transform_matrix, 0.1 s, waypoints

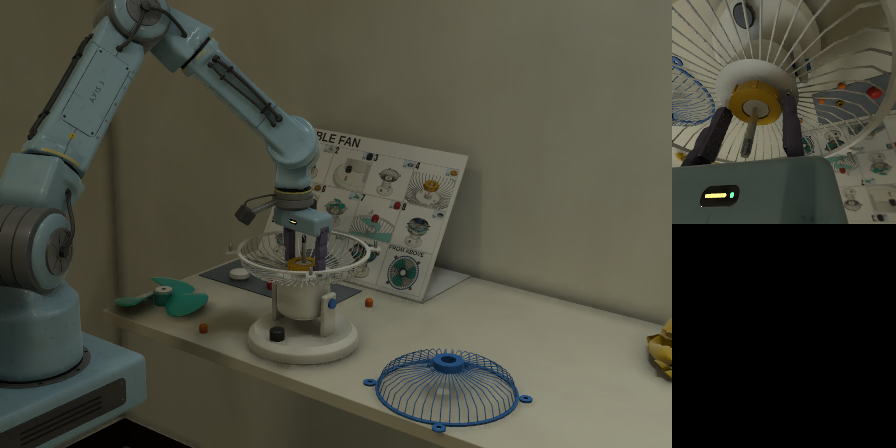R 537 -93 155, -1 0 -100, 14 99 0, 63. Camera -748 -1129 735, 77 56 -30, 60 -80 2
matrix: -0.990 0.142 -0.005 0.537 0.142 0.990 -0.002 -0.093 0.005 -0.002 -1.000 0.155; gripper: 0.063

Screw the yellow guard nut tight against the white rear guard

matrix: -0.992 -0.124 -0.003 0.528 -0.124 0.992 0.003 -0.094 0.002 0.003 -1.000 0.155
